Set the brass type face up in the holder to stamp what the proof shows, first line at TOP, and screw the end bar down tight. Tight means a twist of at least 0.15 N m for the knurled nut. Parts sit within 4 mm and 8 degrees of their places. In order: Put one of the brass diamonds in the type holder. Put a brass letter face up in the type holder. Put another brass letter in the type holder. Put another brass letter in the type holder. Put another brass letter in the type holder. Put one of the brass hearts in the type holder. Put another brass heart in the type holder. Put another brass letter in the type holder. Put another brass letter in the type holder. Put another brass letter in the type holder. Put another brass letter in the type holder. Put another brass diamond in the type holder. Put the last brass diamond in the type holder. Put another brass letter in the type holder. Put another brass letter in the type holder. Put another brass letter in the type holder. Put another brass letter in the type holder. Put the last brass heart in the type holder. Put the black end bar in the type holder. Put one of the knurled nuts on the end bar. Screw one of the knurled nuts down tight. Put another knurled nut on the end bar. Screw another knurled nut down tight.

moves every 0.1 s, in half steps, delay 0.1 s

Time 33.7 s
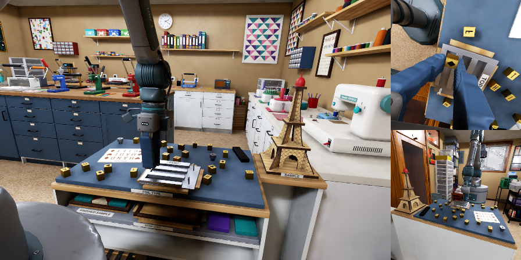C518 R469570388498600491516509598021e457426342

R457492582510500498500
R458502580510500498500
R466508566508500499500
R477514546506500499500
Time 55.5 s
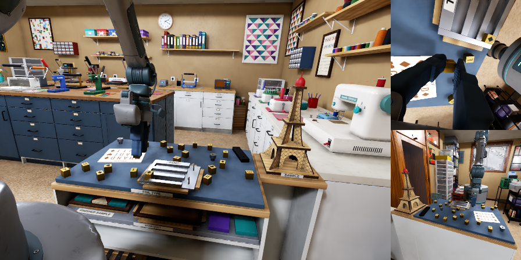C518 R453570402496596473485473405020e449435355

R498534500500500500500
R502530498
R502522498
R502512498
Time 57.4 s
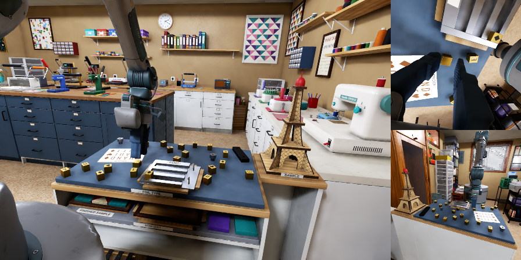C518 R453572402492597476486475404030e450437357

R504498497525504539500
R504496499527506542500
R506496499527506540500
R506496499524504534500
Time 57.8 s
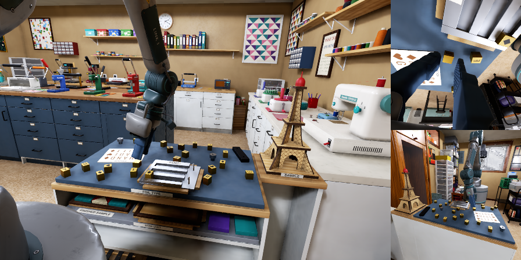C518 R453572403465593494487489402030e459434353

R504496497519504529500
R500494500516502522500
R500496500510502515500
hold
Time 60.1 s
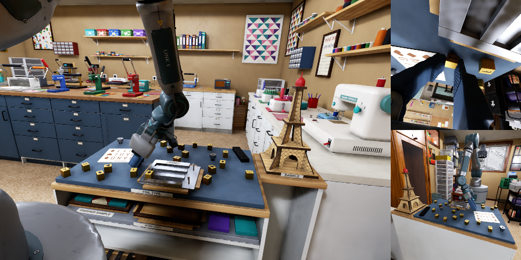C518 R449579404446584508485500401020e468441356

R500482498495500480500
R498490498492500461500
R498494498492500449500
R500496498494500446500
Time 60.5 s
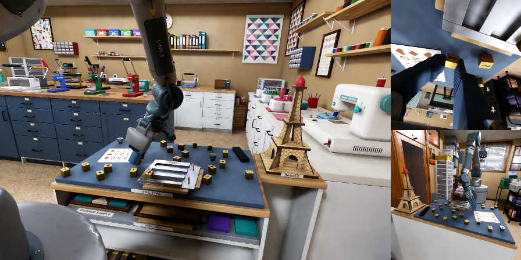C518 R449577404458591505486499401020e462436353

R500496500494500448500
R500496500492500449500
R502496500492500449500
R502498498492500447500
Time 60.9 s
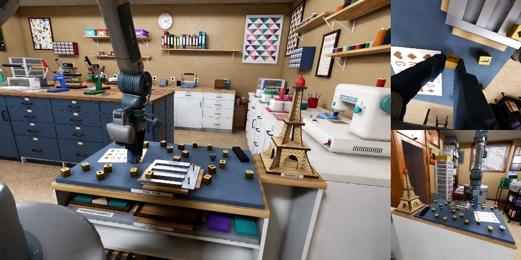C518 R449577404495600500485499401020e448432352

R504498497492500447500
R504498499494500446500
R506498499494500448500
R506498499495500450500
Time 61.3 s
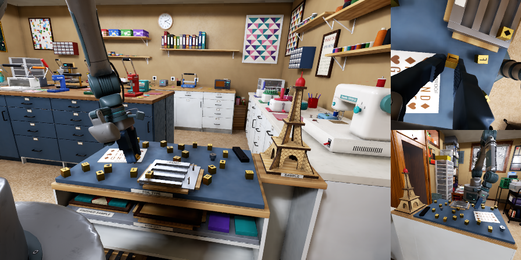C518 R450577404533594495486499401020e434435355

R504504497495500468500
R502510498
R503510495
R501508496500500500510
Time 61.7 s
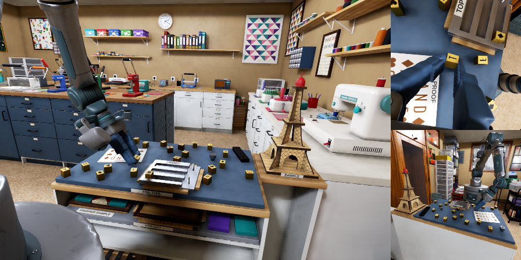C518 R450578404554584492486500401020e425442360

R500504498500500500507
hold
hold
hold
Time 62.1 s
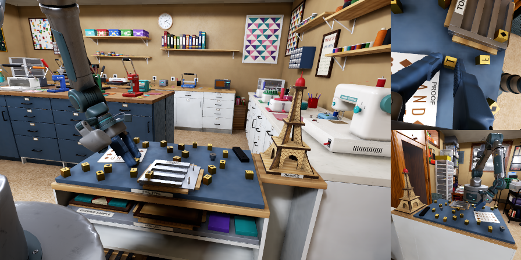C518 R450580404554584492486500401027e425443361

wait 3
R501496496
hold
hold
R502498498
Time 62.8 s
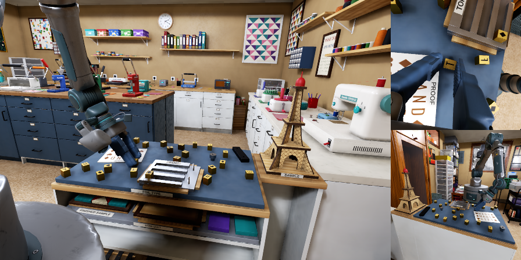C518 R450579404554584492486500401027e425443361

hold
R502496498502500500503
R497492494
R493486493500500500500
R487470496
R486454498501500506500
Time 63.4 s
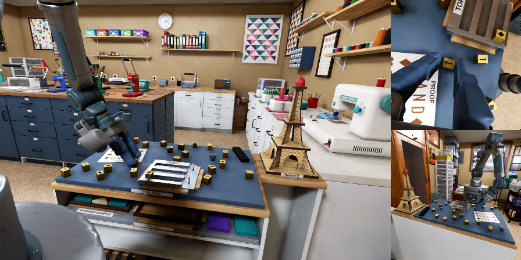C518 R450578403554584492486500401030e425442360

R493442497505500532500
R505440495508504555500
R512458498509520545500
R506486501505542521500
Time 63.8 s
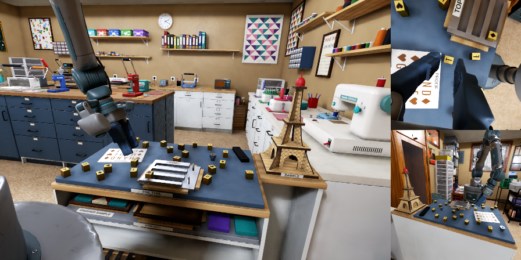C518 R448568403536593494485500401030e433430350

R498506502504570509500
R501506502505590509500
R505504502506598508500
R507504502508600507500
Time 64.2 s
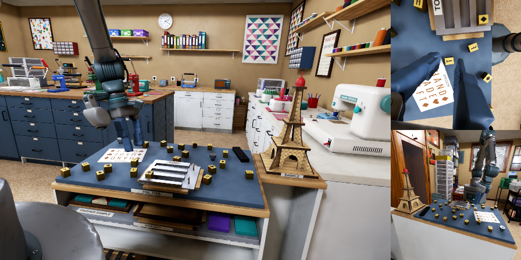C518 R448567404520597486441500419030e438431351

R504504501509600505500
R504500505508598505500
R504498506509598504500
R505498507510600500500
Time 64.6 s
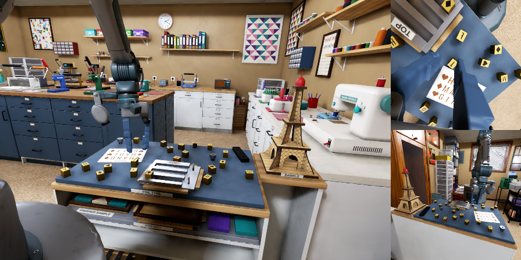C518 R449568405504598483402500480030e444433353

R504498506510600498500
R505498507510598498500
R507498508509598496500
R509498506507600493500
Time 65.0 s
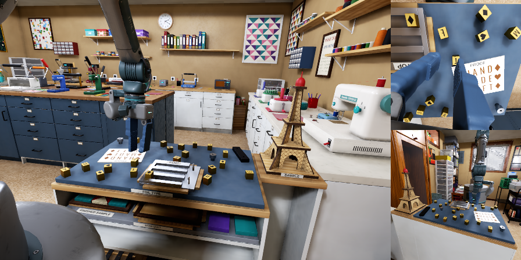C518 R450568407495599491415500552030e448431351

R508502506506600492500
R506504505506596492500
R506508505504584493500
R505510504502570494500
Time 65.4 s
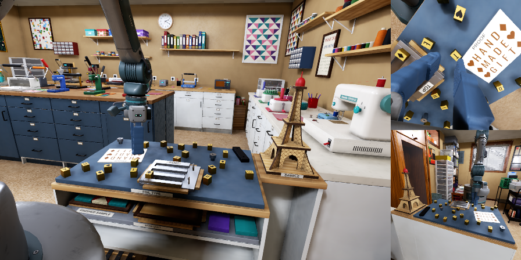C518 R452569409497600499472500596030e448430350

R504512503501550496500
R502512500500532498500
R502506498500516498500
hold
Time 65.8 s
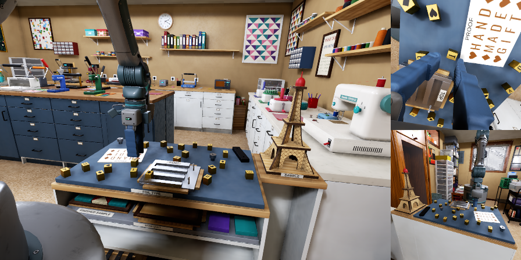C518 R452572410500600500511500599030e447432352

R502498498
hold
hold
hold
R500506498
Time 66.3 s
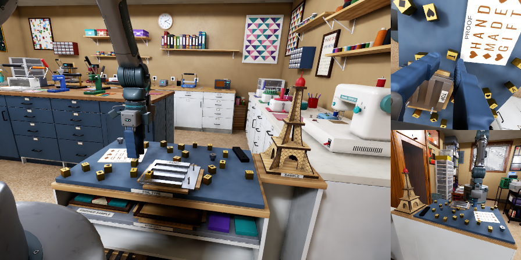C518 R453573410500600500513500599030e447432352

R498516498
R500528500
R500534498502500500495
R501526494
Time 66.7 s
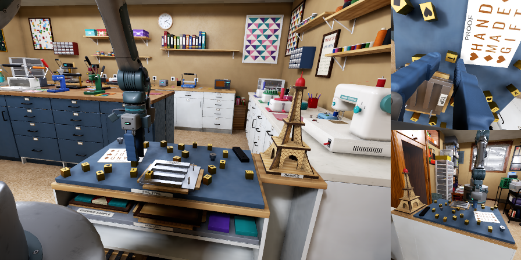C518 R452576410500600500513500599030e447434354

R499510492
hold
hold
hold
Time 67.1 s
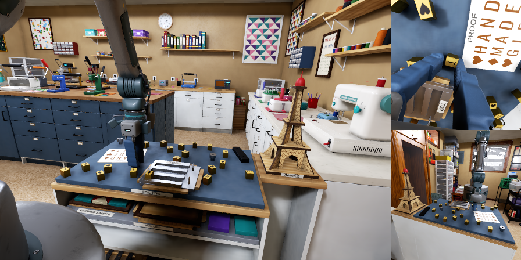C518 R452580409500600500513500599025e448436356

R502498498500500500494
hold
hold
hold
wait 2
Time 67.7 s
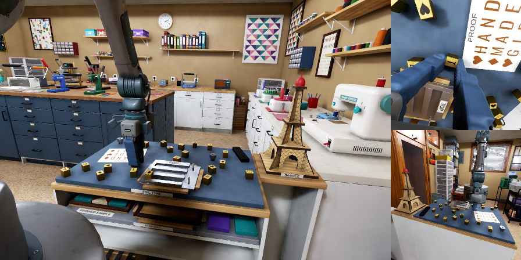C518 R452580409500600500513500599021e448436356

R502488498
R502478498
R500462498
R501450494
R514446482498500500500
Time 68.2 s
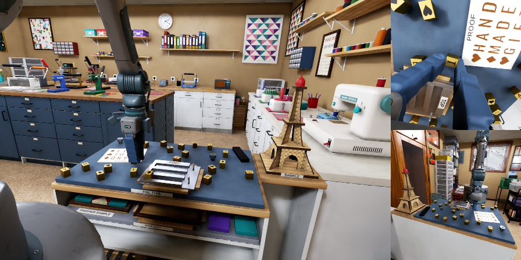C518 R452576410500600500513500599021e447434354

R530452468496500501500
R546466449494502501500
R558480434492502501500
R565492428492502501500
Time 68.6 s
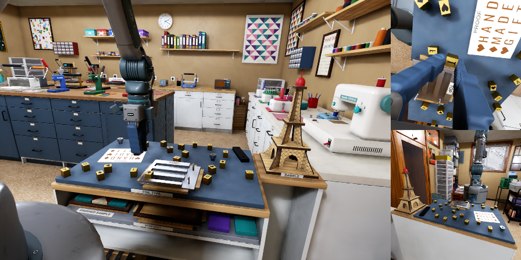C518 R458567403500600498514502599021e450427346

R563498430492502501500
R554506438492502501500
R545510449492502501500
R531516465
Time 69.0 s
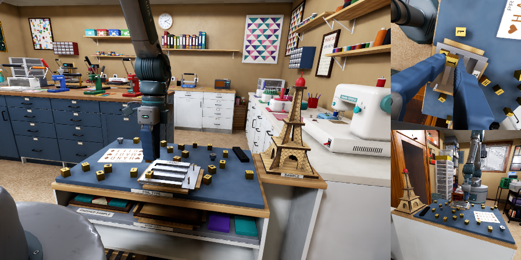C518 R471567389498600493515507599021e457424340

R519520477
R508512487498500498500
R503502493
hold
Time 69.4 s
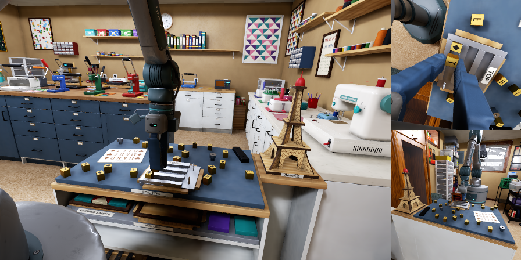C518 R476570384498599490516510598021e461425341

hold
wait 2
R498498500
hold
hold
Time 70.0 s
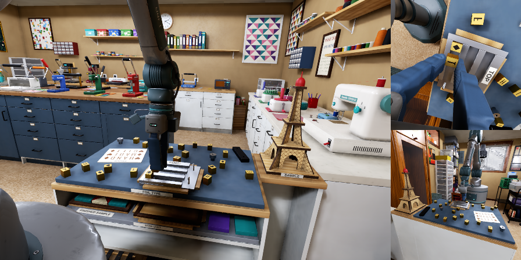C518 R476570384498599490516510598021e461426341

hold
R498500498
R496504499
R496512499
R500518498
R500518500
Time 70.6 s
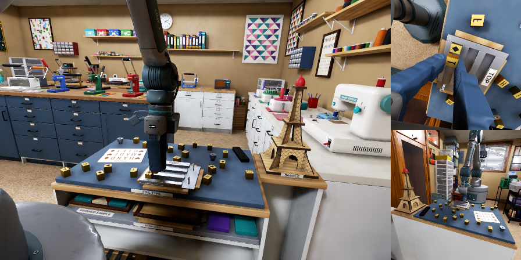C518 R475572384498599490516511598021e461426343

R500512500
R498506498502500500500
R498502500504500499500
R496502501508500499500
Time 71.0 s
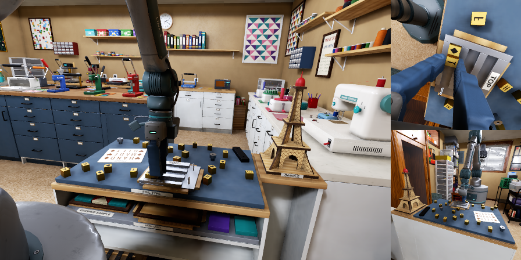C518 R475575384498599490516510598021e461428345

R496504499510500498500
R498502498508500499500
hold
hold
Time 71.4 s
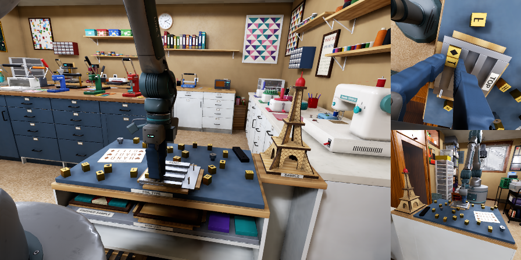C518 R475577384499600496516504599021e461428344

R498498498500500500503
hold
hold
hold
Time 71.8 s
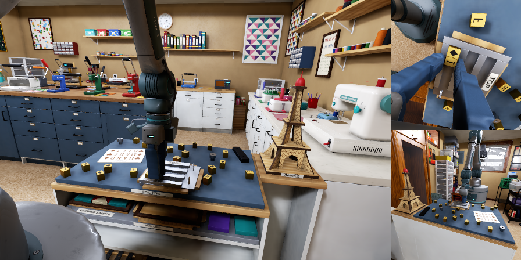C518 R474577384500600496516504599024e461428344

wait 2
R500488498
R500476498
R500460498
R500454498500496500505
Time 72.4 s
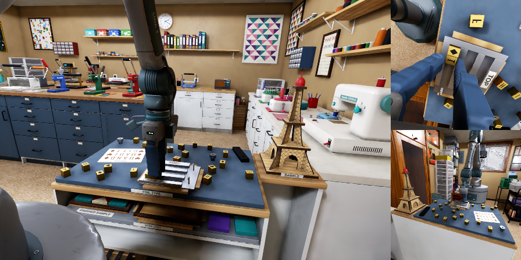C518 R474573384499600496516504599024e460426343

R496468499500480500500
R492488499500458500500
R484498502500432500500
R480498502502414500500
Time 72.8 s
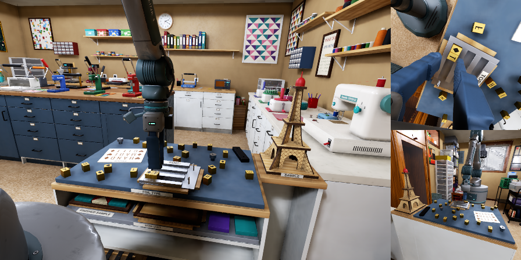C518 R473568385500600496494504600029e458423338

R478496501502406500500
R479496500502404501500
R478496499500402500500
R477498500500402500500
